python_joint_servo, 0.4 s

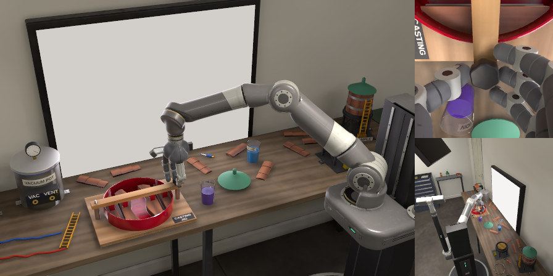R joints 50 49 22 65 -41 82 41, 601 -426 116, 0 0 -100, -6 -100 0, 31, tips 0 -27 175, 30 19 176, 0 27 178, -30 19 176. Torso joints 682. Base. Camera 1121 1040 1226, -35 -79 -51, -92 40 1
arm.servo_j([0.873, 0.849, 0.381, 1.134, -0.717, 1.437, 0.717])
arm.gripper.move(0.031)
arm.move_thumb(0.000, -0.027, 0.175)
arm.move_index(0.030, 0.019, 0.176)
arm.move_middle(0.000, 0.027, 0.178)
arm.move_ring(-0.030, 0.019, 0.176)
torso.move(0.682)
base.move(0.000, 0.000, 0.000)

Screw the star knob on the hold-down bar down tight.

arm.servo_j([0.802, 0.825, 0.244, 1.143, -0.591, 1.409, 1.509])
arm.gripper.move(0.016)
arm.move_thumb(0.000, -0.018, 0.172)
arm.move_middle(0.000, 0.018, 0.176)
